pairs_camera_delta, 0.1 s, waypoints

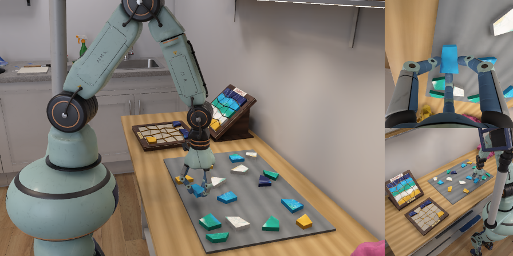R 22 195 1138, 0 93 36, 100 0 2, 34, tips 0 -25 147, 23 14 147, -20 12 146. Base. Camera 654, 1 -93 -36

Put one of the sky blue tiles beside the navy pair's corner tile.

position x=-14 y=-41 z=+70 rotation rx=+0.1 ry=-22.4 rz=-10.9 grip=-14 thumb thumb_x=+0 thumb_y=+6 thumb_z=-2 index index_x=-8 index_y=-7 index_z=-4 middle middle_x=+7 middle_y=-4 middle_z=-3 | base forward=+0 left=+0 turn_left=+0.0
